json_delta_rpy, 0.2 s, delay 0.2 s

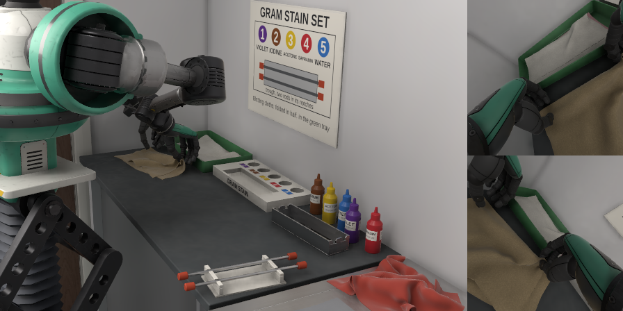R 522 121 878, 14 -2 -99, 99 10 14, 0, tips 18 49 120, 24 60 125, 4 53 124, -12 52 122, -27 54 109. L 560 296 878, -8 1 -100, -97 21 8, 22, tips 16 -30 123, 21 -66 124, 4 -69 125, -13 -69 122, -28 -71 109. Base. Camera -574 -1107 1422, 70 65 -31, 69 -73 1

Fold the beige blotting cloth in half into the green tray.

{"left": {"position": {"x": 0.3, "y": 0.3, "z": -2.1}, "grip": 0.28, "thumb": {"thumb_x": -0.3, "thumb_y": 12.3, "thumb_z": 2.6}, "index": {"index_x": 0.0, "index_y": -4.9, "index_z": 0.7}, "middle": {"middle_x": 0.0, "middle_y": -1.0, "middle_z": 0.3}}}
